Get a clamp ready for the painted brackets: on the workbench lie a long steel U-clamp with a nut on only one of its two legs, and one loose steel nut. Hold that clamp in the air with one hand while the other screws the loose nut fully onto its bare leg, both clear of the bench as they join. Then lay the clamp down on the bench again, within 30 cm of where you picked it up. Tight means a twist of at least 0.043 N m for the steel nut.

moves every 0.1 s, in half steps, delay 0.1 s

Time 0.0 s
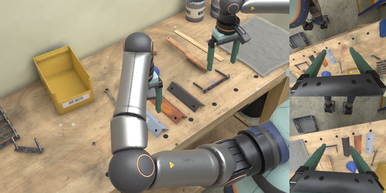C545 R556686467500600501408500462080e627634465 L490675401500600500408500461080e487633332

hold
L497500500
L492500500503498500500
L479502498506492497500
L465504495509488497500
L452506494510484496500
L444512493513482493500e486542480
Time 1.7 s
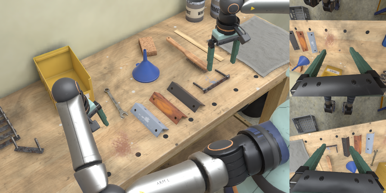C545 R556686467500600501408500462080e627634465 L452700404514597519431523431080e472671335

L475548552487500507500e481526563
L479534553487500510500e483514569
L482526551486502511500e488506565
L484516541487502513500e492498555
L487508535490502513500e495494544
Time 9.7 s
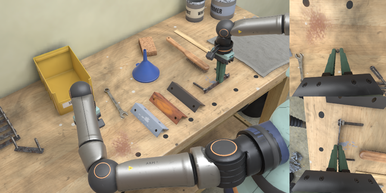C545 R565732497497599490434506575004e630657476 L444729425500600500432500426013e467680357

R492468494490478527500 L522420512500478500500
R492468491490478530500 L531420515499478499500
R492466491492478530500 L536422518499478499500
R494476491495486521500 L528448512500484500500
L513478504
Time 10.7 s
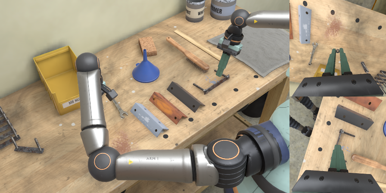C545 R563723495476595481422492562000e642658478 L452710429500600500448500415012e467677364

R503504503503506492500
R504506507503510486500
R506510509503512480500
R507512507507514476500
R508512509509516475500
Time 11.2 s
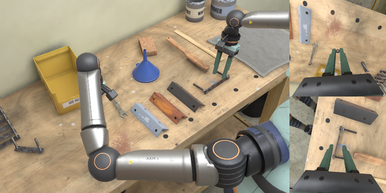C545 R564726497488598486427501569034e635656477 L452710429500600500448500415012e467677364

R508512509507516476500
R507512507507514479500
R504508501507510485500
R503504500504508490500
R501504501502504493500
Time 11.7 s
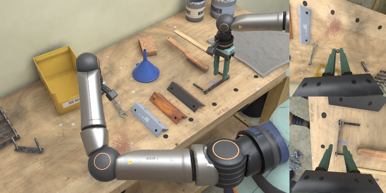C545 R565728498504600493437508577034e627655475 L452710429500600500448500415012e467677364

hold
R500502500501500499500
hold
hold
hold
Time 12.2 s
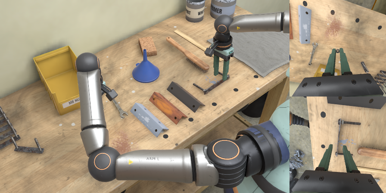C545 R565728498506600493437509578034e626655474 L452710429500600500448500415012e467677364

R500506500500500500486
R501512499
R501518499
R501518499
R500518497
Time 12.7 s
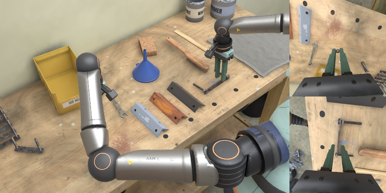C545 R566731498506600493438509578020e626656475 L452710429500600500448500415012e467677364

R500516497
R501516499
R501514499
R501512499
R500510500
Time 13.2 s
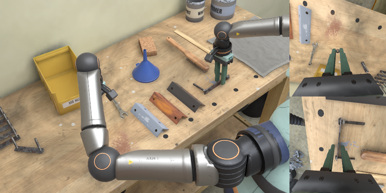C545 R566735497506600493437509578020e626658475 L452710429500600500448500415012e467677364

R500508500
R500506500
R500504500
hold
hold
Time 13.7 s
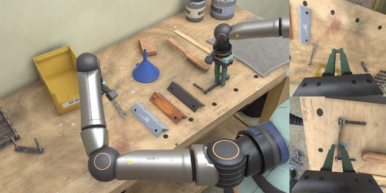C545 R566737497506600493438509578020e626659475 L452710429500600500448500415012e467677364

R499500499500500500480
hold
R500500500
hold
hold
hold
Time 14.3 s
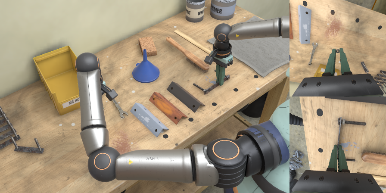C545 R566737497506600493437509578003e626659475 L452710429500600500448500415012e467677364

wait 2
R500488500499498501500 L500490500
R499478499497496506500 L503478500
R496472499496492513500 L510464504500494500500
R494472497494486520500 L517454509500490500500
R493468496491482525500 L527446513500486500500e503450511
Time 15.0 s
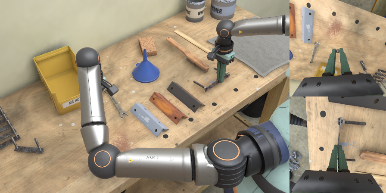C545 R565732497498600490432506573002e631658476 L454703430500600500451500413012e467674366

R493466493491480528500 L535444516500482500500e504440510
R492466491492480530500 L545448521500480500500e507446516
R492466491492478530500 L548454523500482500500e510452519
R490464490492478530500 L552456525501482499500e509460524
R492464489495480530500 L555458525500482497500e511464526
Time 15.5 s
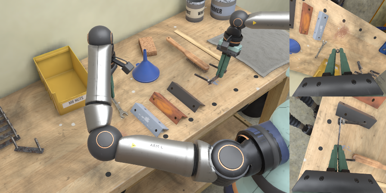C545 R563724495477595482420492560002e641658478 L464690435499600500465500407012e468662369

R490464484497480531500 L556462526499482499500e514462529
R490466484498480532500 L556466526500480500500e514466529
R490466484498482532500 L558468528500480500500e517462526
R489466483498482532500 L558470528501482499500e521454524
R489468483499482534500 L559470529501482499500e525450523
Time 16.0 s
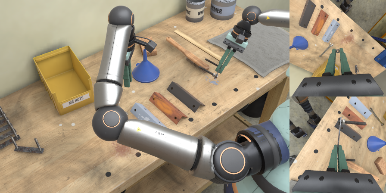C545 R560714490452583472416467544002e654663479 L481680443500600500484500401012e473649378

R489468480501484533500 L559472529500482500500e529448525
R489468477502484534500 L560472528500482500500e534446523
R488470476502484534500 L560474528501482499500e535450525
R488472476504486533500 L560476531501482499500e535460527
R488472476505488534500 L560478531500482500500e533468534
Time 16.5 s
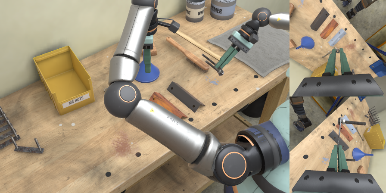C545 R557706485433566466425441530002e663670478 L497673451500600500501500400012e482636385

R489474474506488535500 L562480529500480500500e533476537
R488474473506488535500 L562480529500480500500e535478536
R488476473506490535500 L562482529501482499500e538478536
R488476473506492535500 L563484531501482499500
R488478470506492535500e520534492 L563486531500482500500
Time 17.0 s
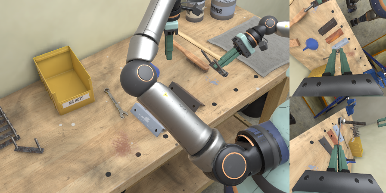C545 R554700478420547463444420520002e668677477 L512668458500600500517500401012e490631392

R488478470509492536500 L563486531499482499500
R489480472509494536500 L563488531500482500500
R488482470509496536500 L563490531500482500500
R489482469509496536500 L565492532501482499500
R491482470511498534500 L563496531501482499500
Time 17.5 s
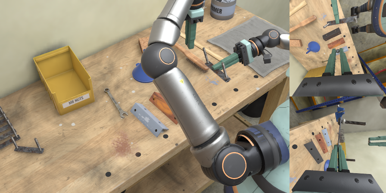C545 R551695470411522461472404509002e672687475 L529665466500600500533500406012e502627403

R491484473509500533500 L558500528500482500500
R492488477508500528500 L551504523500484500500e545494523
R495492483507500521500 L536506518500490500500
R496492487504500516500 L522506512500494500500
R497494491503500509500 L513506507501496499500
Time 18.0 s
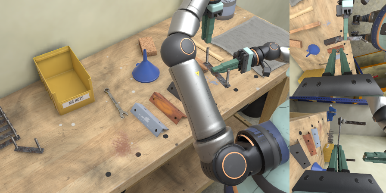C545 R549691464408501461498400501002e672701471 L543665473500600500546500411012e515626411

R499498496501500504500e496518493 L507504504
Re496518493 L504502501500498500500
hold
hold
hold
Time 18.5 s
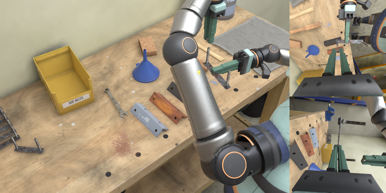C545 R548691463408500461500400500002e672704470 L544666474500600500548500412012e515626411

hold
L500504500
L501508501
L503510503
L503510503
L503510503
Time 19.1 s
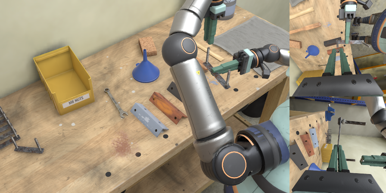C545 R548691463408500461500400500002e672704470 L544668474500600500548500412012e515627412

L503510503
L504510501
L503510500
L501510501
L500508500
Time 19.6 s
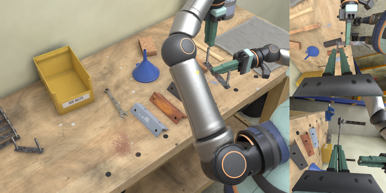C545 R548691463408500461500400500002e672704470 L545670474500600500547500412012e514628412

L500508500
L500510500
L500510500
L500510500
L500508500
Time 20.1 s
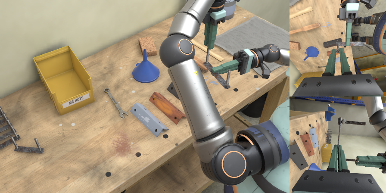C545 R548691463408500461500400500002e672704470 L545673475500600500547500412012e513628412

L500508500
L500508500
L500506500
L500506500
L500506500
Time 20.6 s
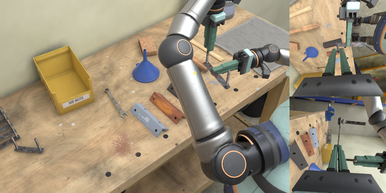C545 R548691463408500461500400500002e672704470 L545675474500600500547500412012e512629412

L500508500
R500498500 L500498500
hold
hold
hold
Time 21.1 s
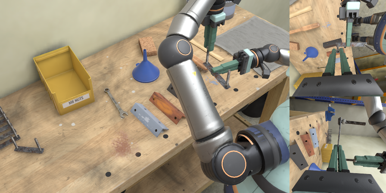C545 R548691463408500461500400500002e672704470 L545675474500600500547500412012e512629412

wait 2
L500500500500510500500
L500502500500530500500
R500500500 L500504500500554500500
L500504500500578500500
L499502501500590500500
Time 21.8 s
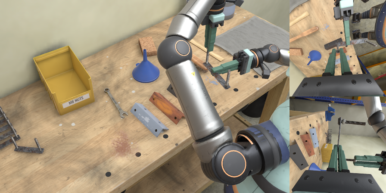C545 R548691463408500461500400500002e672704470 L545675474500600500520500402012e511631414

L499502501500594500500
L500502500503596500500
L500502500503596500500
L500502500500596500500
L499502501500596500500
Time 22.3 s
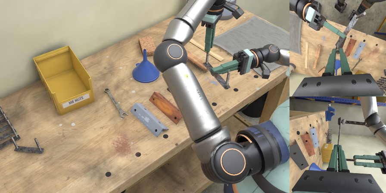C545 R548692463408500461500400500002e672704470 L545675474500600500444500417012e509635416

L499502501501596501500
L500502500501592501500
L500502500500588500500
L500504500500572500500
L500502500500550500500
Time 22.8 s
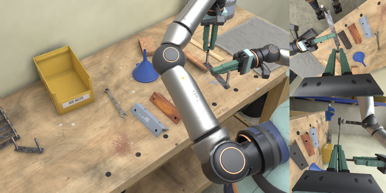C545 R548692463408500461500400500002e672704470 L545675474500600500400500495012e508641419

L500502500500528500500
L501502501501512501500
hold
hold
L500498500e501492496
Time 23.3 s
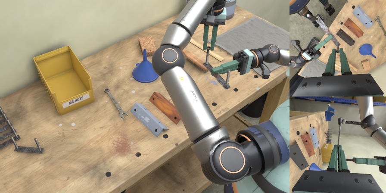C545 R548692463408500461500400500002e672704470 L545675474500600500401500514012e508641419

L500496500e502486493
L500492500e504484493
L500492500e506486494
Le504492496
hold
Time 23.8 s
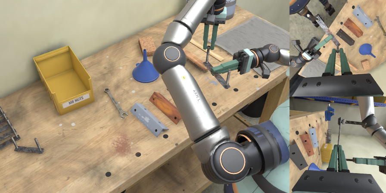C545 R548691463408499461501400500002e672704470 L545675474500600500401500514012e509638417

hold
hold
L500500500
hold
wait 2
L500498500500500500514
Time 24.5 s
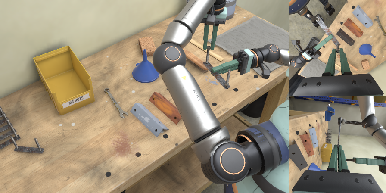C545 R548691463408500461500400500002e672704470 L545675474500600500401500514012e509638417

hold
hold
hold
hold
L500500500500472500500e504484490
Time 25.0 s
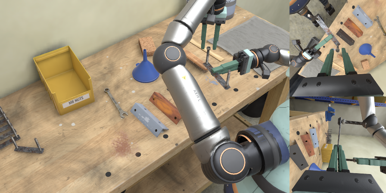C545 R548691463408500461500400500002e672704470 L545674474500600500401500514026e509638417

L501498501499434499500
L500496500499412499500e507480490
L500498500500408500500
L500500500500404500500
L501500499500404500500
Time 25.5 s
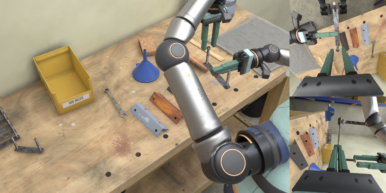C545 R548691463408500461500400500002e672704470 L545674474500600500418500442026e511634415

L500500500500406500500e507484490
L500500500500406500500
L500500500500404500500
L500500500500404500500e507484490
L500500500500406500500
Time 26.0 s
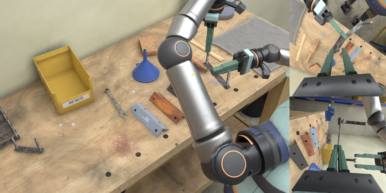C545 R548691463408500461500400500002e672704470 L545674475500600500493500400026e512630413

L501500499500408500500
L500500500501434496500
L500500500503472492500
L500500500507494485500
L500500500509500478500
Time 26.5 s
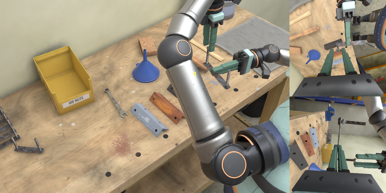C545 R548691463408500461500400500002e672704470 L545674475506600503539500408026e510629410

L499502501512500472500
L500502500513502468500
L500500500515502466500
L500500500515500466500
L500502500513500465500
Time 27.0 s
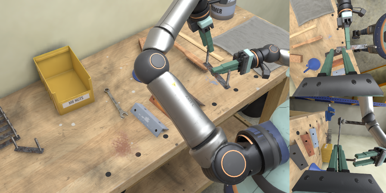C545 R548691463408500461500400500002e672704470 L545674475534593515539500408026e494635403

L501502501513500465500
L501502501515500466500
L503502500515500466500
L503500500515500466500
L501500501513500465500e464544471
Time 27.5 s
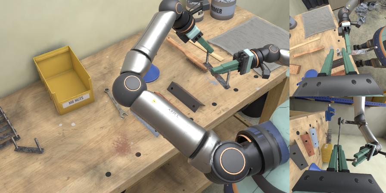C545 R548691463408500461500400500002e672704470 L545675475559577525539500408026e483645397

L501500501513500465500
L501500501515500466500
L503500503516500465500
L504500501515500463500e475568480
L503500500515500466500e480574486
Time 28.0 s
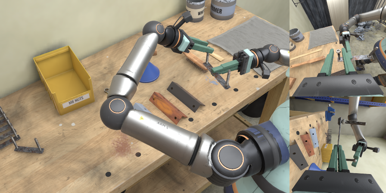C545 R548691463408500461500400500002e672704470 L546675475580550534539500408026e474658390

L501498501515500466500
L501498501515502466500e490574490
L503498500513502465500
L501498501513500468500e500574492
L501496501512500472500e504570493
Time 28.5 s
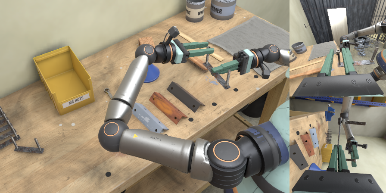C545 R548691463408500461500400500002e672705470 L547675475591518538539500408026e471677386

L501500501509500478500
L501500501506500483500e507542499
L501498499504500490500
L501500499503500494500e506522500
Le506518503
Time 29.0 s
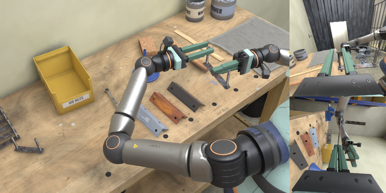C545 R548691463408500461500400500002e672704470 L547674476592500539539500408026e473692385

hold
hold
hold
L507500493500500500492e501508499
L516502490e503514497
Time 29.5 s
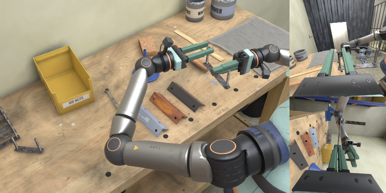C545 R548691463408500461500400500002e672704470 L547674476592500539539500408026e473693386

L540502503e514520520
L566502522e526526544
R500500503499500499500 L584502532
L580500534
L546500528
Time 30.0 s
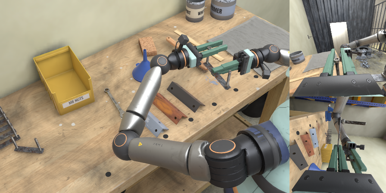C545 R549691463408500461500400500003e672704470 L563675481592500539539500408019e479698396

L505502520
L462502501
R499500499 L432500479
L416500467
L421502465
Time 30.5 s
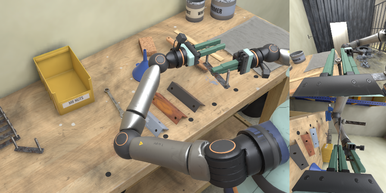C545 R548691464408501461499400501003e672704470 L553675479592500539539500408019e477698391

L454502470e489510466
L496502479e499514484
L540502501
L568502521
L584500532
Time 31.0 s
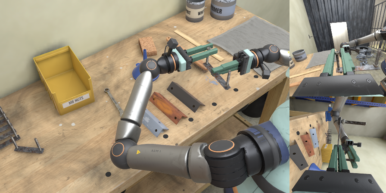C545 R548691463408500461500400500003e672704470 L554675477592500540540500408019e477701390

L583500534
L548500529
L504502521
L460502499
L434502478
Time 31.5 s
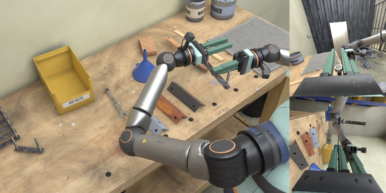C545 R548692464408500461499400501002e672704470 L562676482592500539539500408019e481701397

L419500468
L420500466
L452500471
L496502479
L541502499e503494511
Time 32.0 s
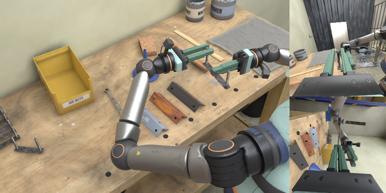C545 R548691463408500461500400500002e672704470 L548676475592500540540500408019e476701387

L568502521
L582500532
L582502532
L549502528
L505502520
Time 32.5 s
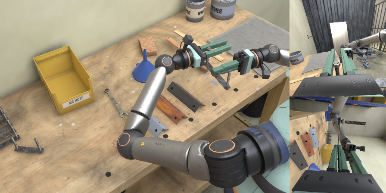C545 R549691463408500461500400500003e672704470 L565676482592500539539500408018e481701398

L462500501
L432500479
L417500469
L423500466
L457502470
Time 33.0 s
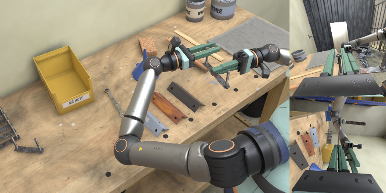C545 R548691464408501461499400500003e672704470 L549677477592500540540500408019e477701389

L498502477
L538502499
L568502521
L584500532e523494556
L582500532
